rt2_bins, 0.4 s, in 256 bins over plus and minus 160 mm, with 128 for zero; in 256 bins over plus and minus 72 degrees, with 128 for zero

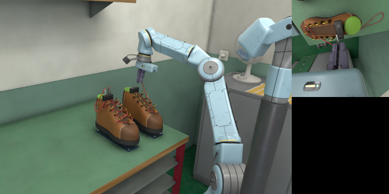R 597 -76 226, 6 17 -98, 100 2 6, 5. Base. Camera -193 708 563, 64 -68 -36, -71 -70 5

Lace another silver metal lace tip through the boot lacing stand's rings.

0 132 131 114 124 133 127 253 128 128 128
